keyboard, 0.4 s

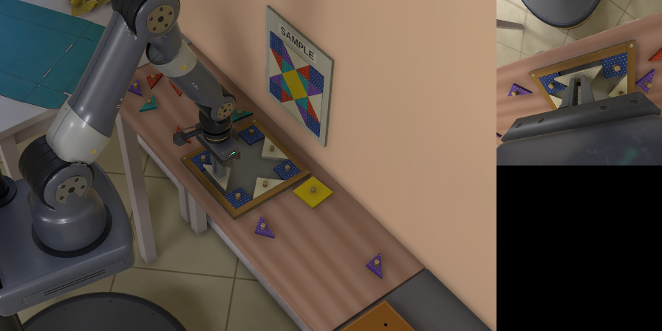R -82 1442 1237, 1 100 0, -59 0 81, 9. Base. Camera 1496, -1 76 65, 100 1 0

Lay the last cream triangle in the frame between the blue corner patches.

> a5 f1 w2 x9
